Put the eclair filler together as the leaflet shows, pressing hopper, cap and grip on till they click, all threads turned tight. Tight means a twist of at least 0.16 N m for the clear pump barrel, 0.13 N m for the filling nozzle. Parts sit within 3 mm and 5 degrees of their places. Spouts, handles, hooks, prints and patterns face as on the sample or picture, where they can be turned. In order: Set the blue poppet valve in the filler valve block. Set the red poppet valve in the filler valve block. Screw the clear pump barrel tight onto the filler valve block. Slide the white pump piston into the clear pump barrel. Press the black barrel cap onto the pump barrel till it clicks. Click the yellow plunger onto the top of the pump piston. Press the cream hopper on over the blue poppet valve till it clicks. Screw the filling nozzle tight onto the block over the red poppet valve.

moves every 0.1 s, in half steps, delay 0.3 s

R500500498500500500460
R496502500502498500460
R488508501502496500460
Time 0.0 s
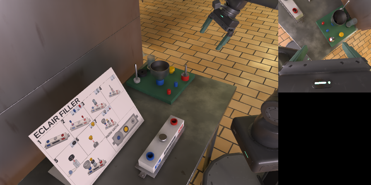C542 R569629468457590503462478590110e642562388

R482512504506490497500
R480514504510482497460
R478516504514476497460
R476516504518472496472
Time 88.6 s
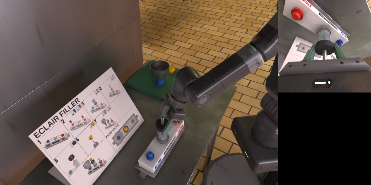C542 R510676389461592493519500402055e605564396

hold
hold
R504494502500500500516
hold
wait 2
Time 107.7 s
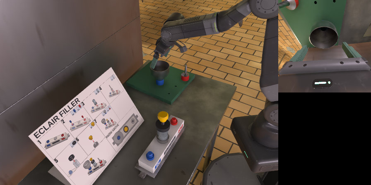C542 R515666487472594521440500420110e594568421

hold
hold
hold
R502498496
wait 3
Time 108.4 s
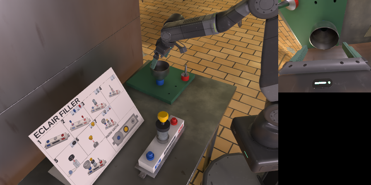C542 R515666487472594521440500420110e594568421

R502506498
R502514498
R502530498
R502542498
R502546498
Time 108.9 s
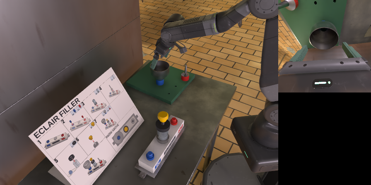C542 R515667487472594521440500420110e594569422

R500538498
R502526498
R502516498
hold
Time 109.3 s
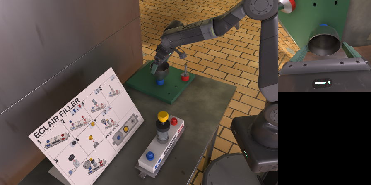C542 R515676487472594521440500420110e590570424

R502500500
hold
R502498498
R502498498500500500479
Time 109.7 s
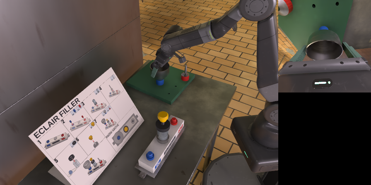C542 R515679487472594521440500420110e589571424

hold
hold
hold
hold
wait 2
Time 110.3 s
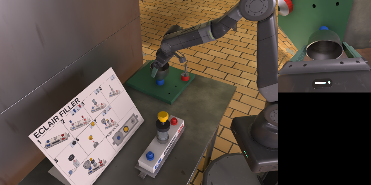C542 R515679487472594521440500420099e589571424

hold
R502488498
R499476494
R498460478502498500500
R496450456500496500500
R492442432500490500500
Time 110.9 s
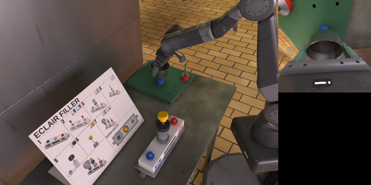C542 R515677487472594521440500420099e590571424

R489442417500486498500
R488446405500486498500
R485450401498486498500
R485452401498484500500
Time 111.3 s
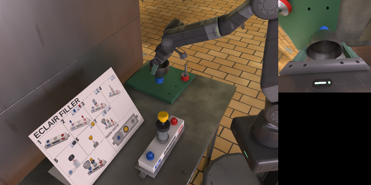C542 R513666474472594519445501416099e597567416

R485452401498484500500
R487454399500484500500
R485454399500484498500
R485454401498484498500
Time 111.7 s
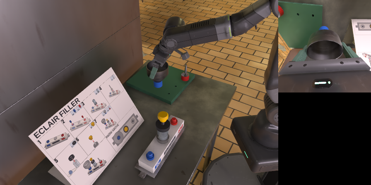C542 R510655453470594516455501411099e604564408

R485454401498484500500
R485454401498484500500
R485452401500484500500
R485454401500484500500
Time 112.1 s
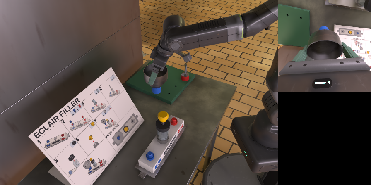C542 R506646432470595512466501406099e610562403

R485454401498484500500
R485454401498484500500
R485454401498484502500
R485454401498484502500
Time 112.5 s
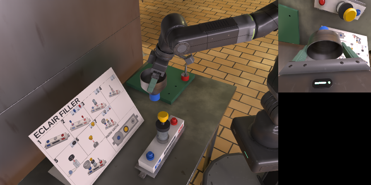C542 R503636410469595508477501403099e612562400

R485456401498484500500
R485468399500484500500
R485488401500484502500
R486526415500484502500
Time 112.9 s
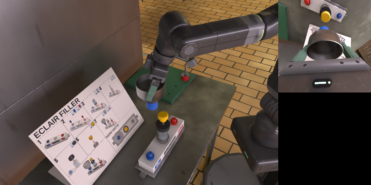C542 R500626389467594504489500401099e610562396

R490562435498484502500
R495590462498484502500
R501600488500486502500
R502602500500486502500
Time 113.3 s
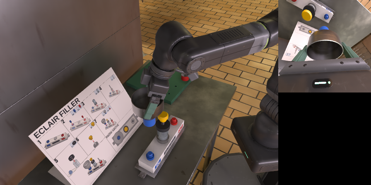C542 R497631370466594500500500400099e606564391

R502594502500488502500
R502578502500492500500
R502560502500496500500
R502540502
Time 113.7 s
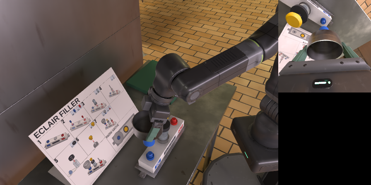C542 R496653368465594497511501401099e601565389

R504524502
hold
R502500500
hold
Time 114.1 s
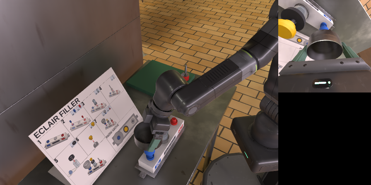C542 R496663368465594496512501401099e597566388

hold
hold
hold
R502498504
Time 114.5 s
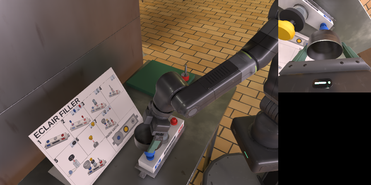C542 R496663368465594496512501401099e597566388

R503498506
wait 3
R502506500
R504516500
R504526502
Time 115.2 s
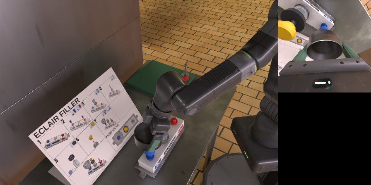C542 R496663369465594496512501401099e597566388

R502530502498498500500
R502528502
R502524502
R500520500
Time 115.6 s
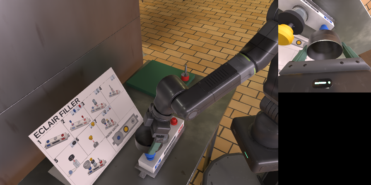C542 R497669369466594496513500401099e595567387

R500522500
R500522500
R498528500
R496536500
